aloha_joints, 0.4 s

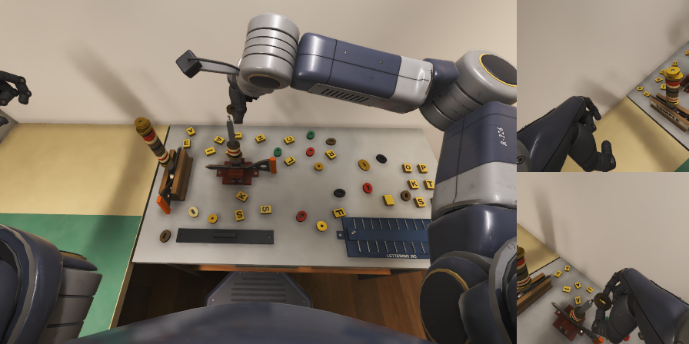R joints 14 91 -78 101 59 -84 79, 469 61 1043, -3 17 -99, 99 17 0, 12, tips 17 27 107, 17 65 108, 6 45 63, -10 43 56, -22 41 51. L joints 86 74 -47 83 84 -96 -19, 419 499 1079, -1 -9 -100, -98 18 0, 26, tips 16 -19 107, 16 -75 108, 6 -44 74, -10 -40 66, -21 -39 59. Torso joints 568. Base. Head 1 60. Camera 100 3 1412, 50 1 -87, 2 -100 0
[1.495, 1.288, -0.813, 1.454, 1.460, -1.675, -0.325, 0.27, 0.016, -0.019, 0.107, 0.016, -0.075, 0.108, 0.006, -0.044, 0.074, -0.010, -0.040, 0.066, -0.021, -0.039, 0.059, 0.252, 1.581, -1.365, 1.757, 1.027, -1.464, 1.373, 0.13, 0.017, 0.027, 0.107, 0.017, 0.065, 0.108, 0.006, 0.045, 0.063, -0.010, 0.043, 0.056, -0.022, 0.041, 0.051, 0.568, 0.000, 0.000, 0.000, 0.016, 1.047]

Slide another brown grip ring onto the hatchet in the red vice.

[1.495, 1.288, -0.813, 1.452, 1.460, -1.675, -0.327, 0.26, 0.016, -0.019, 0.108, 0.017, -0.075, 0.108, 0.006, -0.044, 0.074, -0.010, -0.040, 0.066, -0.021, -0.039, 0.059, 0.216, 1.573, -1.375, 1.741, 1.004, -1.470, 1.411, 0.00, 0.017, 0.031, 0.105, 0.018, 0.059, 0.106, 0.006, 0.045, 0.063, -0.010, 0.042, 0.056, -0.021, 0.041, 0.051, 0.568, 0.000, 0.000, 0.000, 0.016, 1.047]
